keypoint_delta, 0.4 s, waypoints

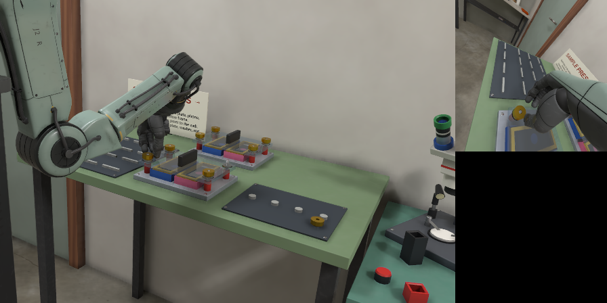R -171 366 1092, -1 100 2, -51 -2 86, 24, tips 16 35 147, 31 78 149, 8 78 149, -13 51 67. Camera 431, 3 31 95, 100 -8 0

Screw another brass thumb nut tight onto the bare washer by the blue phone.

R493499475505500494496500504t500493501i500499500m500499500r500500500
